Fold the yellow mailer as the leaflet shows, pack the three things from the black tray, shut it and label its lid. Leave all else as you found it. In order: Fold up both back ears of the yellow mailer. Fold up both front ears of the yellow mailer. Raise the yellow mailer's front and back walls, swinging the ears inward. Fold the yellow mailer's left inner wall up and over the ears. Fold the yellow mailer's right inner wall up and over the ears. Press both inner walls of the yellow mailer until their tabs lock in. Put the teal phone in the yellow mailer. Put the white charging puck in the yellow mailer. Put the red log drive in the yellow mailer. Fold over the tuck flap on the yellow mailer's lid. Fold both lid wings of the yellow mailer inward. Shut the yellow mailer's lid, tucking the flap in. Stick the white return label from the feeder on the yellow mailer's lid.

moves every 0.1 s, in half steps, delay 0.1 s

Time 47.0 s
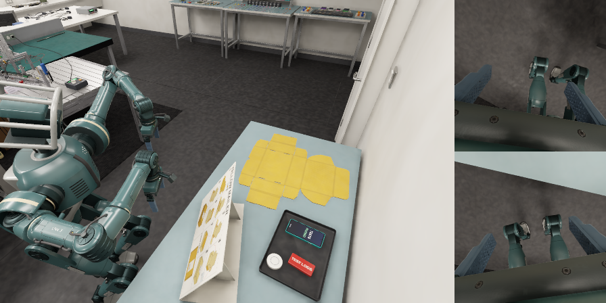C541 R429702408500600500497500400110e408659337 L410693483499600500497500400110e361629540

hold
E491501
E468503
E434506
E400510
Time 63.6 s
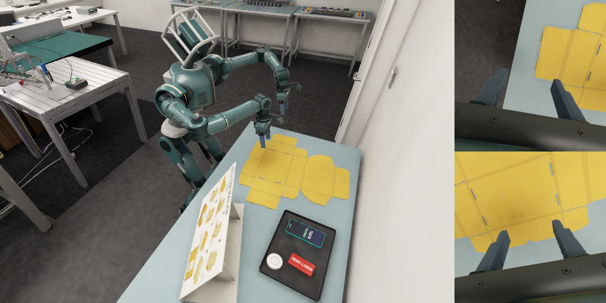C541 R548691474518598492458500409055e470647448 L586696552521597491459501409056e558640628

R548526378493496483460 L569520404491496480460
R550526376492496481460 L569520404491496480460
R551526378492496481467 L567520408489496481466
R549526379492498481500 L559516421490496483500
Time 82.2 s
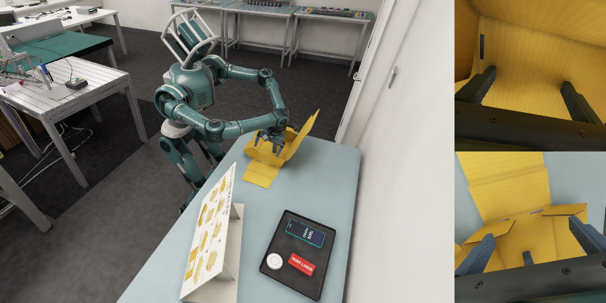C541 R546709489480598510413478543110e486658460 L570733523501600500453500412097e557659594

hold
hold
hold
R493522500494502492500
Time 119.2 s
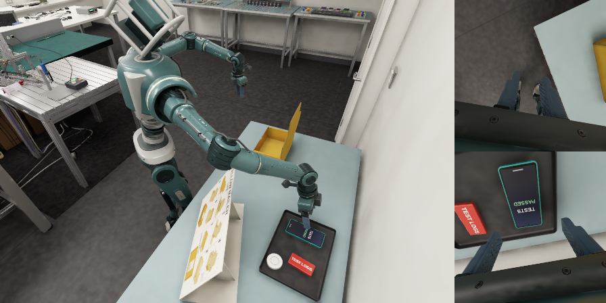C541 R579706384524596487551500586090e498622388 L519682581510599505545500411030e448610612

R501502502498502501500
hold
hold
hold
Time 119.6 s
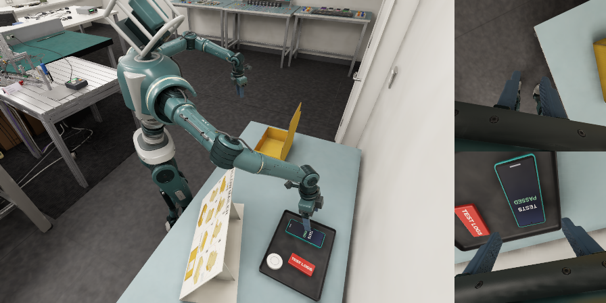C541 R579707384523596486552500586090e498622388 L519682581510599505545500411030e448610612

hold
hold
hold
R501500502
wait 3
R487544504
R476586505
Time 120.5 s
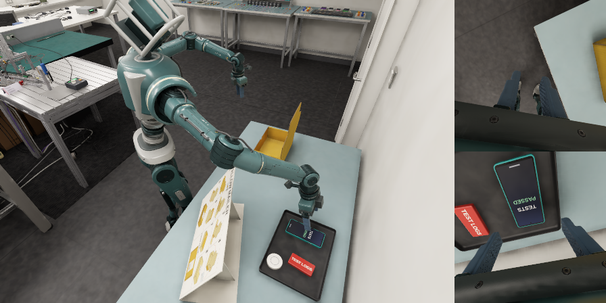C541 R578709385523596486552500586090e499623388 L519682581510599505545500411030e448610612

R484598500500502500500
R499582496
R505562496
R507544496
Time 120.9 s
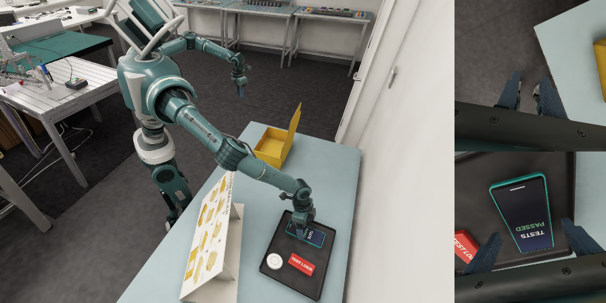C541 R576727384523596486552500585090e503630394 L519682581510599505545500411030e448610612

R505524496
hold
hold
R499502498500500500495
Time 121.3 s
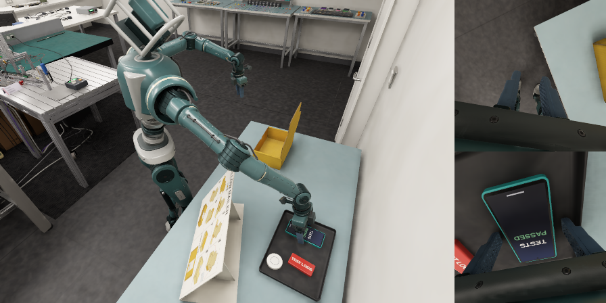C541 R577730384523596485552500585090e505633396 L519682581510599505545500411030e448610612

hold
R500502500500500500495
hold
R500502500500500500495
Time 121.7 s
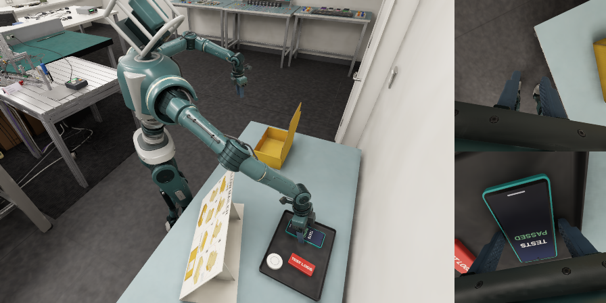C541 R577730384523596485552500585080e504633396 L519682581510599505545500411030e448610612

hold
R500502500500500500495
hold
R500502500500500500495
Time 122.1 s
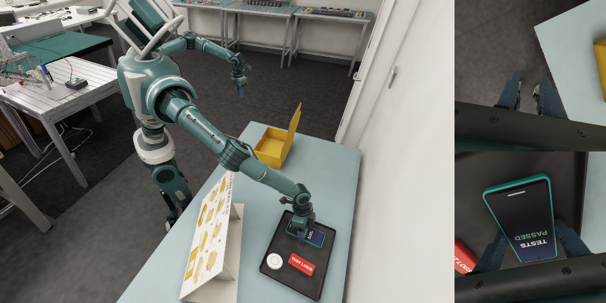C541 R577730384523596485552500585071e504633396 L519682581510599505545500411030e448610612

hold
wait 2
R499462502500500500495
R491420507500498500500
R482386511502496499500
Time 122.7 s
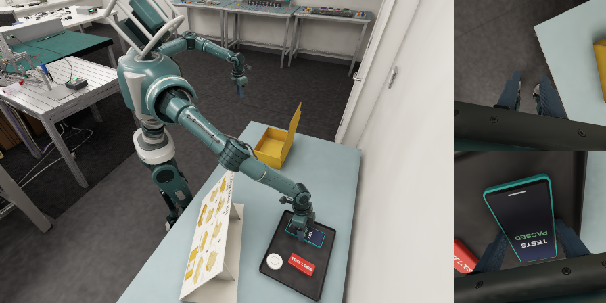C541 R577726384523596485552501585070e502628392 L519682581509599505545500411030e448610612

R470380525502490499500
R460384542500474500500
R451396562500456500500
R442410574500442500500
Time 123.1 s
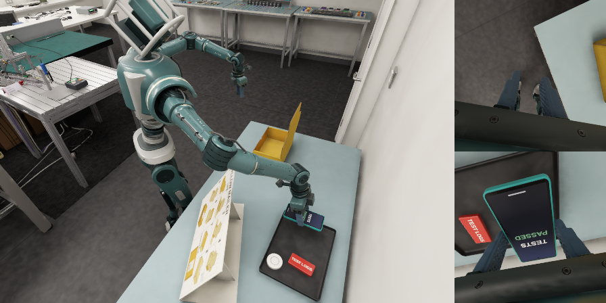C541 R570702391525596489540500592070e488617381 L519682581510599505545500411030e448610612

R438420584500434500500
R433436594500436500500e448484477
R428452601502438501500e456492483
R426472606502440501500e470496490
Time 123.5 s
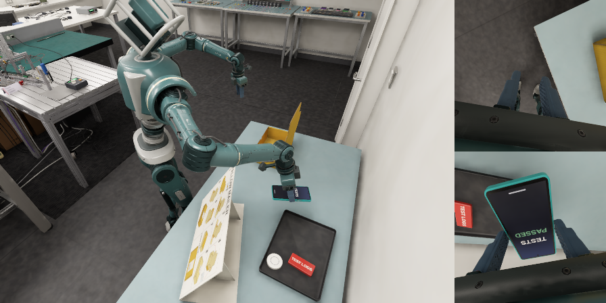C541 R556687409528596500497501600070e476613376 L519682581509599505545500411030e448610612

R424486606500440500500e481500493
R424492608500438500500e493500498
R427494612502434501500
R443500616501432502500
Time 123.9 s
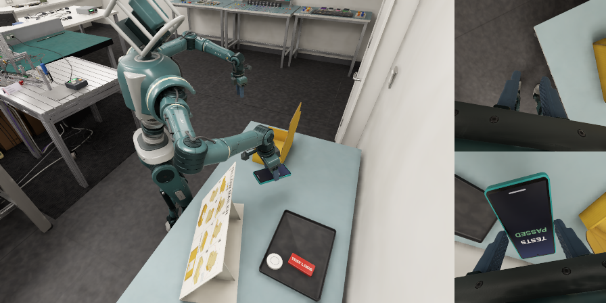C541 R541684431525596512454501589070e475612375 L519682581510599505545500411030e448610612

R464506622500432500500
R493514624500434500500
R518522624502440499504
R531526624502460499500
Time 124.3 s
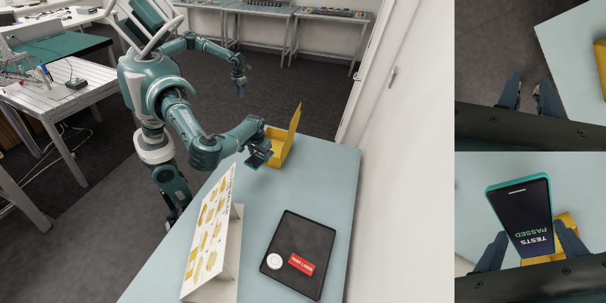C541 R535686456516596522418500557070e493618384 L519682581510599505545500411030e448610612

R536526623500480500500
R544528621
R551528617e582530600
R560530612502500499500e571526605
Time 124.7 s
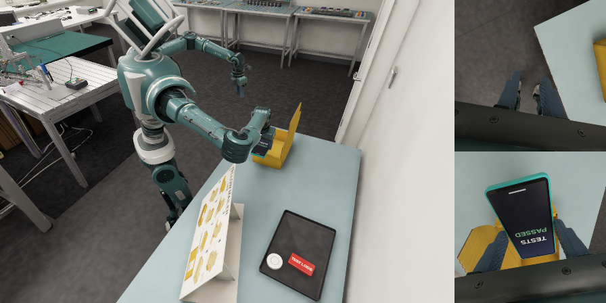C541 R542691479512596524410500544070e508624398 L519682581510599505545500411030e448610612

R567532606e559524606
R570542601
R568552593
R552578568
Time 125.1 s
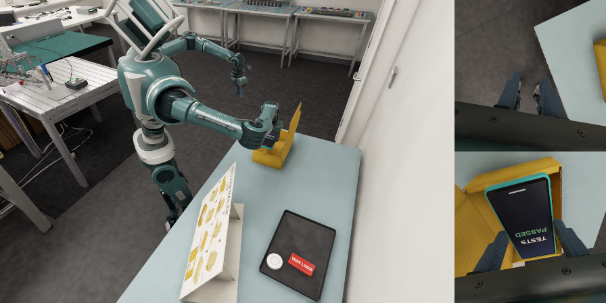C541 R557701504511596524410499544070e523632427 L519682581510599505545500411030e448610612

R534600540
R517608516
R507596502
R501578496
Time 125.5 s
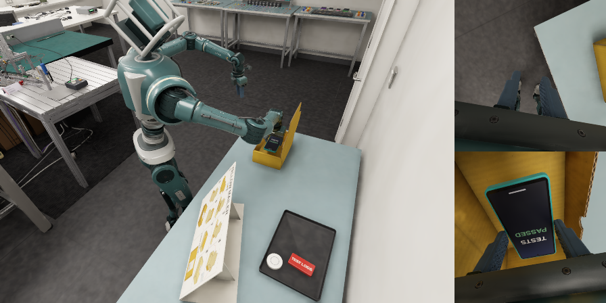C541 R563721513511596525410499544070e523642439 L519682581510599505545500411030e448610612

R501556496
R501530496
hold
hold
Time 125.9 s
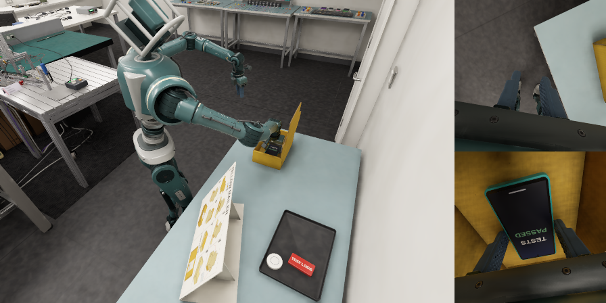C541 R564729513512596525410500544070e522646441 L519681581510599505545500411030e448610612

hold
R499506496500502500514
R501502496
hold
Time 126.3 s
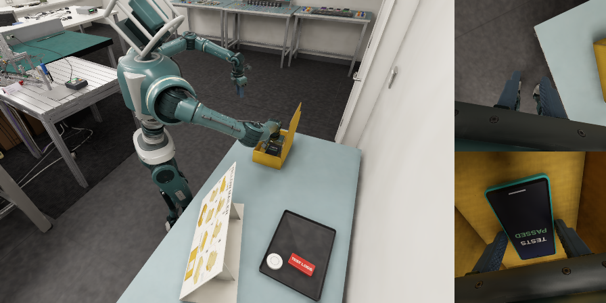C541 R563730512512596525411500545081e522646441 L519682581510599505545500411030e448610612

R499488498
R499446498
R499400498
R495376491
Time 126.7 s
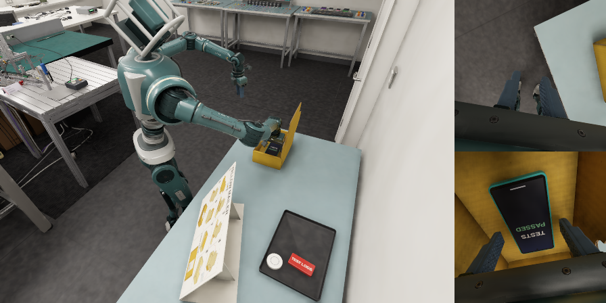C541 R564723512513596525411500545084e522644439 L519682581510599505545500411030e448610612

R483382478
R463408448e494448425
R445434422498498501494
R434454404
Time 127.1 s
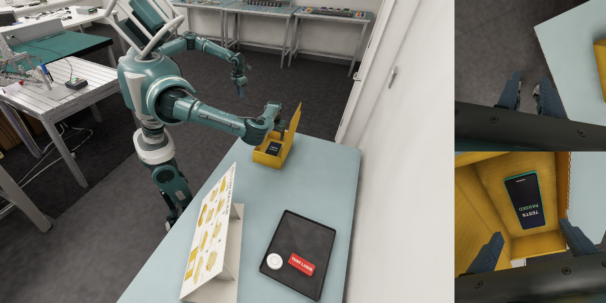C541 R558700505513596525411500545084e523632427 L519682581510599505545500411030e448610612

R432464398501500502500
R435468394
R442470389
R453472384499502502500
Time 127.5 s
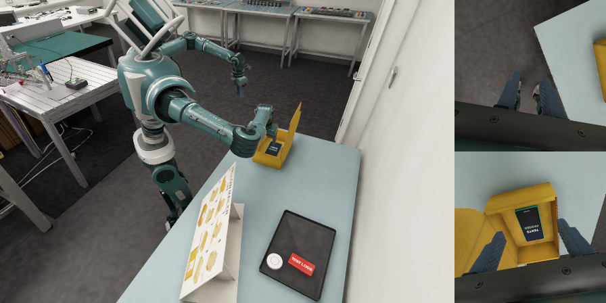C541 R544692484513596525411500545078e513626404 L519682581510599505545500411030e448610612

R460474380497506503500
R464474379495516504500
R466474379495524504500
R474478378493530506500
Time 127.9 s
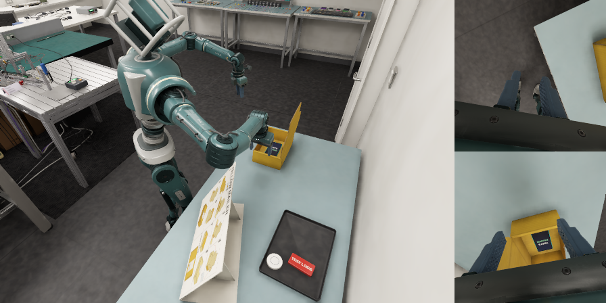C541 R535685456514597521416500554078e489617382 L519682581510599505545500411030e448610612

R486486375493532506500
R498494374491532507500e421480468
R508500373492532508500e431488476
R517504375494534508500
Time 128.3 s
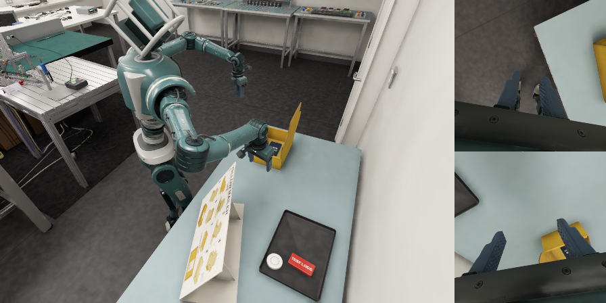C541 R533683433514598514428500570078e475612375 L519682581510599505545500411030e448610612

R523508373493534506500
R523508375493532506500
R523508375494530508500
R523512375496530507500e496500499
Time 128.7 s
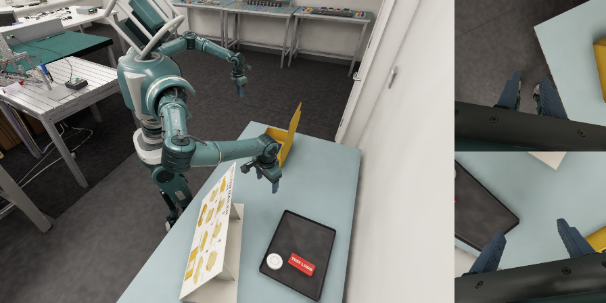C541 R538685403510599507450499586078e466609373 L519682581510599505545500411030e448610612

R522518378496530507500e506510500
R522530380496530507500
R522544386496530507500
R519560391496532507500
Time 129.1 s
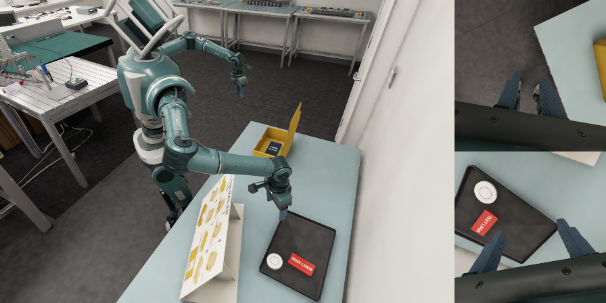C541 R543691378505600503470499595078e470611374 L519682581510599505545500411030e448610612

R519568397496532507500
R519572405496530507500
R517564420497526505500
R511540451497516503500
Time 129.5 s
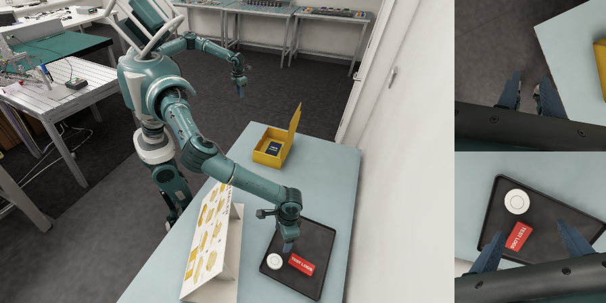C541 R546705358500600501491499600078e483616378 L519682581510599505545500411030e448610612

R503514482
hold
hold
R484542500500524500496
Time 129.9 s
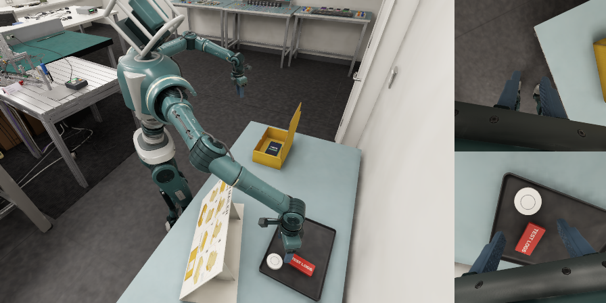C541 R547707355500600500494500600078e485617379 L519682581510599505545500411030e448610612

R466582499500546500500
R468594498500540500500
R483580499500522500500
R494564500
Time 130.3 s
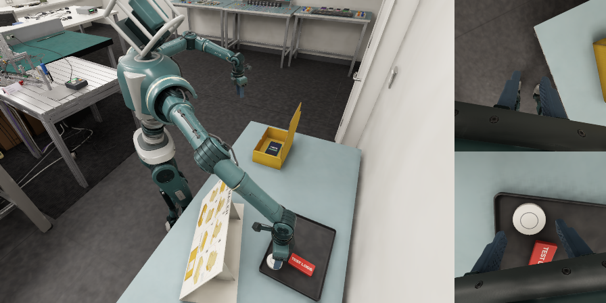C541 R541724355500600500519500598074e490621382 L519682581510599505545500411030e448610612

R498548501500502500495
R498526501
R500508500499500498495
R500500500
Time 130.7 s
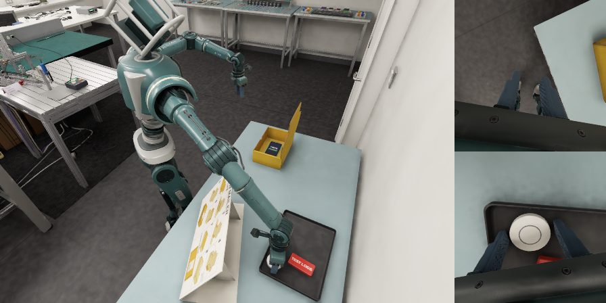C541 R541730355500600500520500598064e494625385 L519682581510599505545500411030e448610612

R500500500500500500495
R500500500
R500500500500500500495
hold
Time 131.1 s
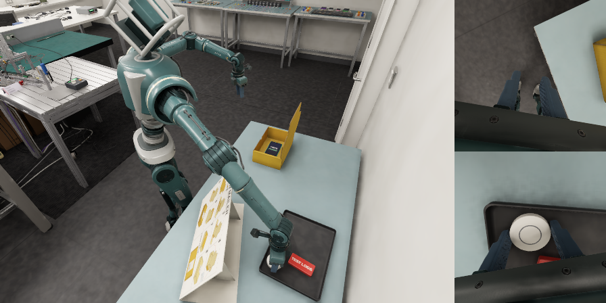C541 R541730355500600500520500598057e494625385 L519682581510599505545500411030e448610612

R500500500500500500495
hold
R500500500500500500495
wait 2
R500460500
R501418502
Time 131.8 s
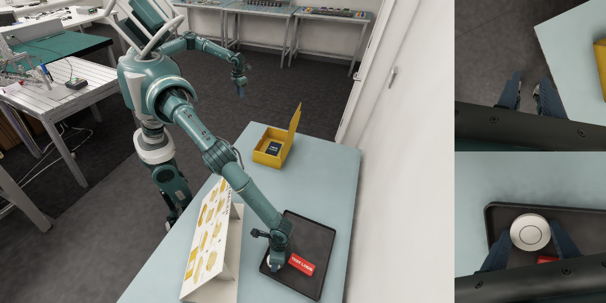C541 R541728355500600500520500598056e492623384 L519682581509599505545500411030e448610612

R500388506500500500500
R497382518501498502500e425458461
R493388543501486502500e422470468
R491402573501472502500
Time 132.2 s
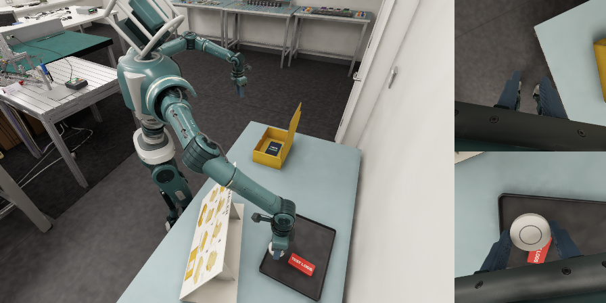C541 R540704360500600500516500599056e476614376 L519682581509599505545500411030e448610612

R489418596500460500500
R488432607502454501500
R487444616502454501500
R486454622502454501500
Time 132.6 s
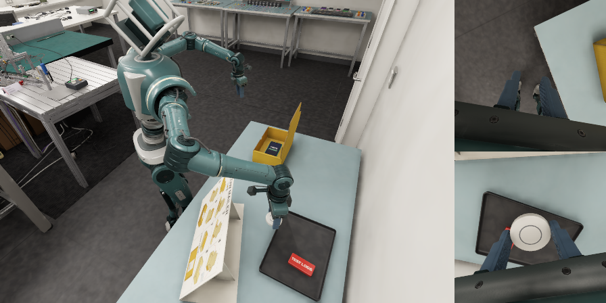C541 R538690378500600500490500599056e469610373 L519682581510599505545500411030e448610612

R485470625501458502500e502504499
R484482629501460502500e518510503
R486492628502460501500e533514507
R484496629502460501500
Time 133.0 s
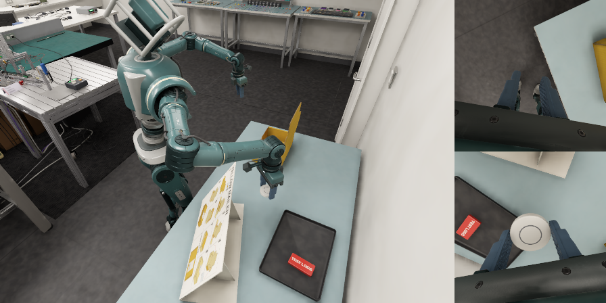C541 R535684407500600500457500590056e471611374 L519682581510599505545500411030e448610612

R486494628502458499500
R486496628500456500500
R492500629500456500500
R501504629501458502500
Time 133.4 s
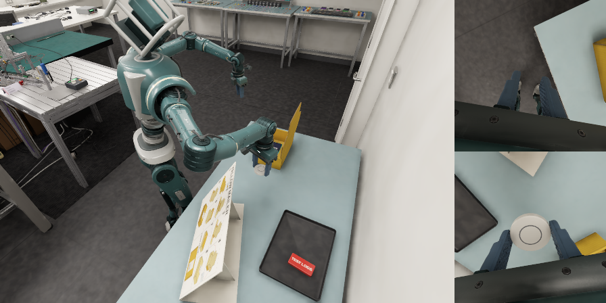C541 R533683434500600500431501572056e485615379 L519682581510599505545500411030e448610612

R511510628501464502500
R518516626500472500500
R526522624502478499500
R532526622502478499500
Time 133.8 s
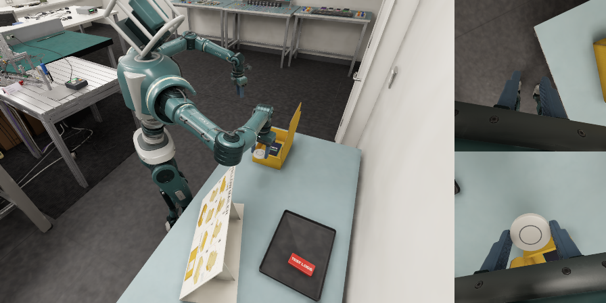C541 R536686461499600500417500555056e505622394 L519682581510599505545500411030e448610612

R537528618502476499500e578524601
R543528617500476500500e569522607
R551526615501486498500
R555528614501494498500
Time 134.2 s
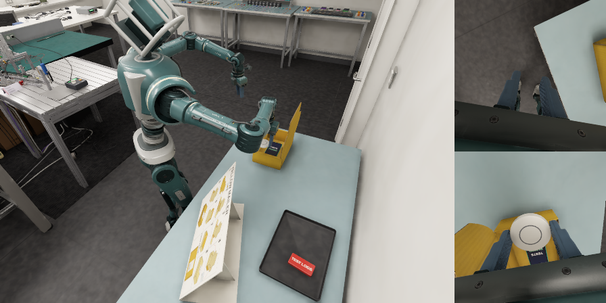C541 R545692486499600500409499542056e520628416 L519682581510599505545500411030e448610612

R562528609
R567528606
R569532605
R567540600
